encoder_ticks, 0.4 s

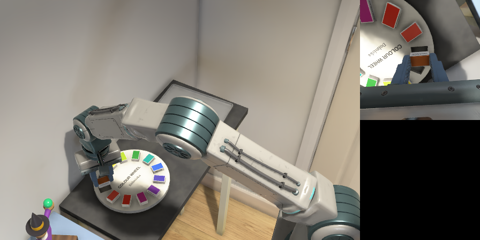R joints -15 50 -28 85 27 52 22, 649 -38 56, 0 -1 -100, 69 72 -1, 32. Torso joints 499. Base. Camera 170 610 1086, 25 -65 -72, -93 -36 0
1883,2618,1725,3012,2353,2640,2295,32,499,0,0,2048

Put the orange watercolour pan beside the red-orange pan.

1888,2628,1733,3018,2362,2627,2293,29,499,0,0,2048
